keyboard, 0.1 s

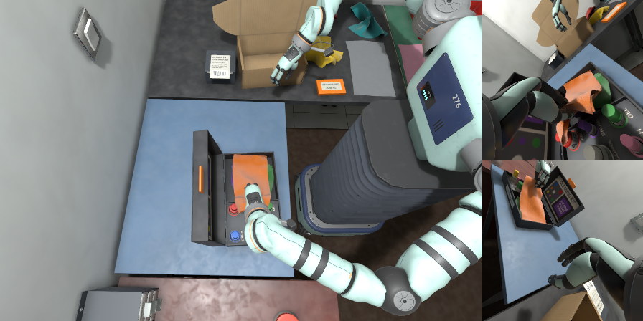R 152 708 594, -7 100 -5, -81 -8 -57, 29, tips 13 19 105, 17 60 105, 4 60 105. L 47 754 199, -4 99 17, 24 17 -96, 0, tips 12 -28 105, 18 -40 105, 3 -39 106. Base. Camera 870, 2 92 39, 100 -2 0

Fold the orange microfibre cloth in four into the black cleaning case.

L> r1 s1
